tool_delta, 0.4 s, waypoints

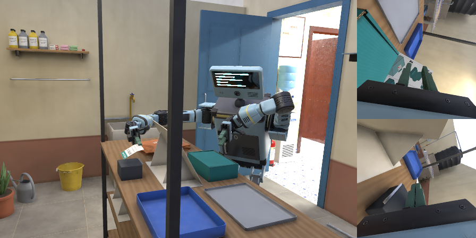R -198 400 1405, 39 23 -89, -8 -96 -28, 0. L 234 363 1388, -44 31 -85, -14 -95 -27, 28. Base. Camera 560, 0 18 98, 100 -3 0

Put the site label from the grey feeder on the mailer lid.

R515497340499500501499 L500500500 B500500500
